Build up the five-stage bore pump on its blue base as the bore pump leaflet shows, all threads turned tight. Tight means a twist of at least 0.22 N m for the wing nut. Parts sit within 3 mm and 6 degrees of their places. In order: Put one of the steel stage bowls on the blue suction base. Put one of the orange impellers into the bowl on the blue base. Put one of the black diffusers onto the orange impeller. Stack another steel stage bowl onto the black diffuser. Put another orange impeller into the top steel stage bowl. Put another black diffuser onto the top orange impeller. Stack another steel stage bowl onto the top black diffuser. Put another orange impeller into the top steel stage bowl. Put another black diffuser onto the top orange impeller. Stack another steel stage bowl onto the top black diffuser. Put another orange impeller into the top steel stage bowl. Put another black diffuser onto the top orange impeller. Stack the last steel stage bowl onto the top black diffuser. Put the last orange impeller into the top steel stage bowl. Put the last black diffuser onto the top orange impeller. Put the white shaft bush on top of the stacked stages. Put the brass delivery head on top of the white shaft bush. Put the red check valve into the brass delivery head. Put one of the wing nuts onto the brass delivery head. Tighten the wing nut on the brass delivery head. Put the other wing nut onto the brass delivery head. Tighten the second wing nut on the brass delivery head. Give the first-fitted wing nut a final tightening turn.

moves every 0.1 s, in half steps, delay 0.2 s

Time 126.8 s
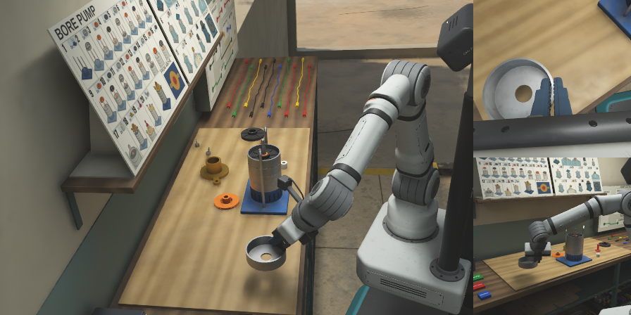C531 R499696485450577541563499578004e584624529

R499434587
R500434585
R499434584
R497434585
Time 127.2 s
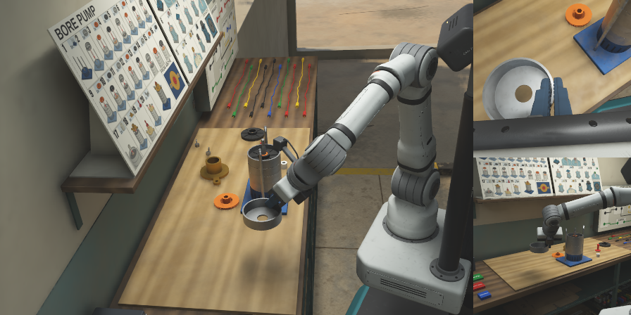C531 R499682504450577541563499578004e592619543

R499434587
R499436587
R500438588
R501442590
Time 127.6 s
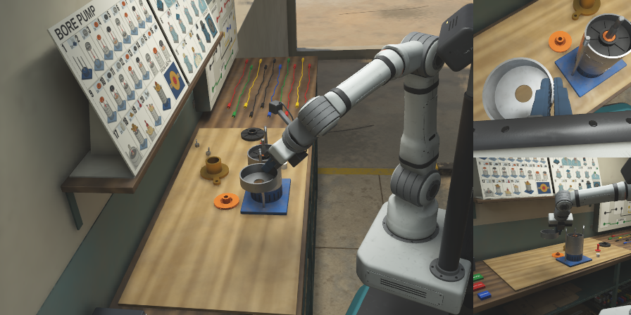C531 R499668522451577541563499578004e600617554

R504448593
R508460597501502502500
R511478602
R516498598
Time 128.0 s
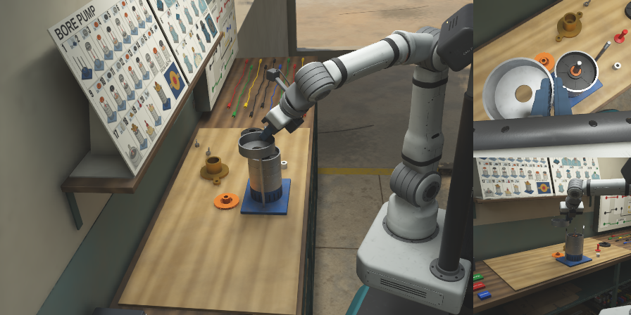C531 R499657541451577541563499578004e609616560

R520518587
R518530566
R513534541
R505526519
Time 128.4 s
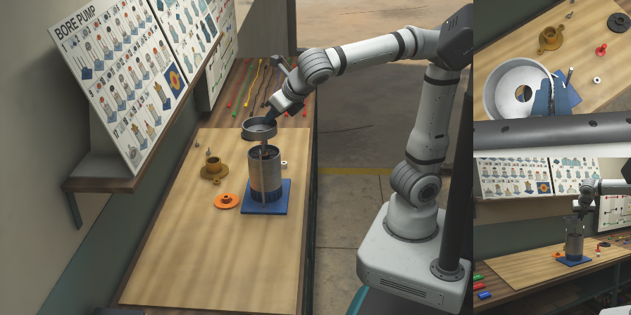C531 R503658561451576542563499577004e620617563

R502512506
hold
hold
R500512500
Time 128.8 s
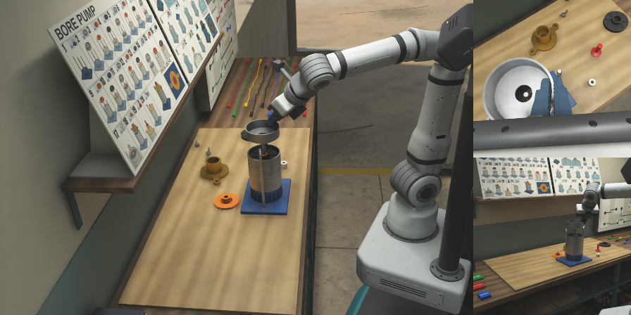C531 R504662565451576542563498577004e623618563

R500528500
R500544500499500498500
R500552500
R500546500
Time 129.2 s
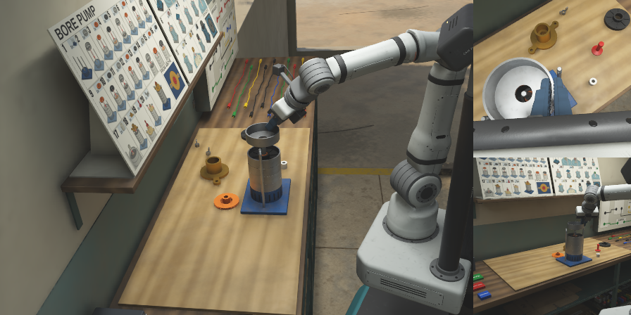C531 R504666565451576542563498577004e623618563

R500534500
R502518499
hold
hold
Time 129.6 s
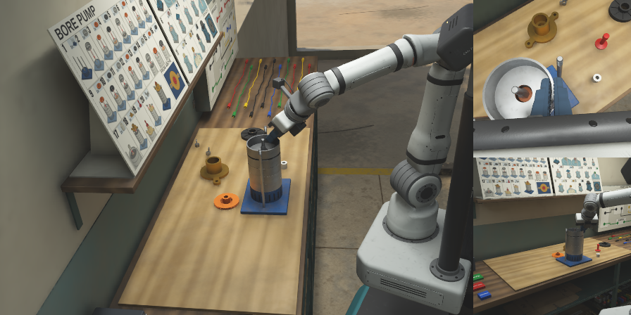C531 R504675565451577541563498577004e622617563

hold
R500500500500500500513
hold
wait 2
R502498499
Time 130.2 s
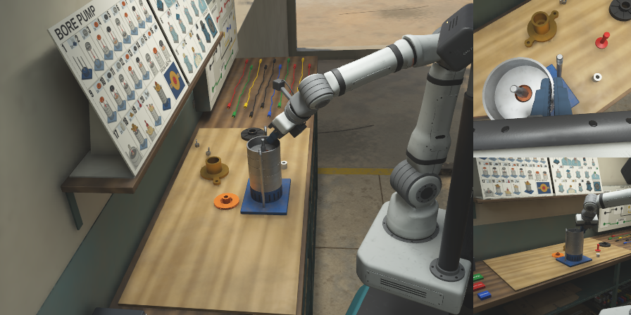C531 R504675565451577541563498578008e622617563

R508486494
R514472486
R511468478497498497500
R496472473494496492500
